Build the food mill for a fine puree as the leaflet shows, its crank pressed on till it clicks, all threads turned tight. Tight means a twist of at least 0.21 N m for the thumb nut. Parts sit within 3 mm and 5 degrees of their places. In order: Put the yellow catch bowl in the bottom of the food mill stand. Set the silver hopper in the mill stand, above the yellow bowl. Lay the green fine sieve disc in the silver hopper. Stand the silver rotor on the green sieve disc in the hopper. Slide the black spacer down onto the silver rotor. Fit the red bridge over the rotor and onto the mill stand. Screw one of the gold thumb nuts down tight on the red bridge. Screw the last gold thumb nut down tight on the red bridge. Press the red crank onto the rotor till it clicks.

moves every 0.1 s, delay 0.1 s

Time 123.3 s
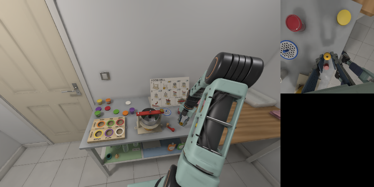C536 R583662364501600501570500429028e561530309

R471473480499462500500
R469474481499462500500
R469476483499462501500
R469477485499461501500
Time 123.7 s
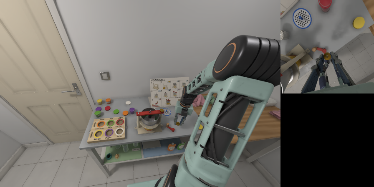C536 R569650356501600500598499479028e554520296

R471480488499462501500
R471482489500463500500
R470482491500462500500e490492481
R469482492499462500500e490493482
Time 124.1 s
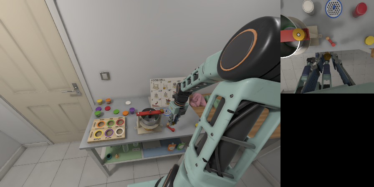C536 R556641351501600501593499537028e548514286

R470483493499462501500
R469484495499461501500
R468484497500461501500
R469485498500462501500
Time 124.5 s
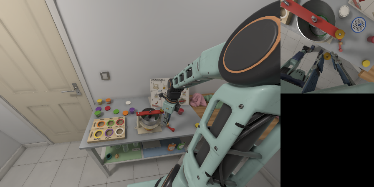C536 R543634348501600500557500582028e542511279

R469485500500462501500
R469486503500462500500
R469488505500462500500
R469489507500462500500
